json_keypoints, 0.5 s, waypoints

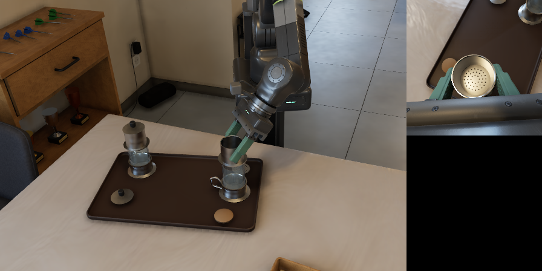R 611 -161 147, 20 -60 -78, -95 -31 0, 59. Camera 1516 -164 822, -82 -6 -57, -1 100 -8
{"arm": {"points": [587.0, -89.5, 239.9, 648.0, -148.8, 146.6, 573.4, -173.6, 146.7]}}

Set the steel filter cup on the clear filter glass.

{"arm": {"points": [587.6, -89.2, 226.3, 644.4, -149.9, 133.0, 578.4, -171.8, 133.0]}}
